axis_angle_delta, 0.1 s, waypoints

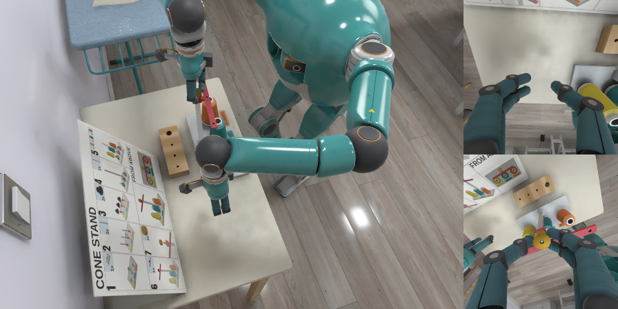R 502 28 283, 0 0 -100, -68 -74 0, 19, tips 0 -19 146, 12 17 146, -12 18 146. L 594 237 131, -1 1 -100, -36 -93 0, 32, tips 0 25 145, 12 -24 147, -12 -24 147. Base. Camera 784 523 964, -31 -38 -87, -79 61 2

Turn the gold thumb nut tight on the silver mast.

right position: 0.1 0.0 0.0; rotation: 0.00 0.00 -1.00 43.7; gripper: 0.4; thumb: 0.0 1.0 -0.4; index: 0.0 -0.6 -0.2; middle: 0.0 -0.8 -0.2
left position: 0.0 0.0 0.0; rotation: 0.71 -0.68 0.17 0.9; gripper: 3.2; thumb: 0.0 0.0 0.0; index: 0.0 0.1 0.0; middle: 0.0 0.1 0.0
base: 0.0 0.0 0.0
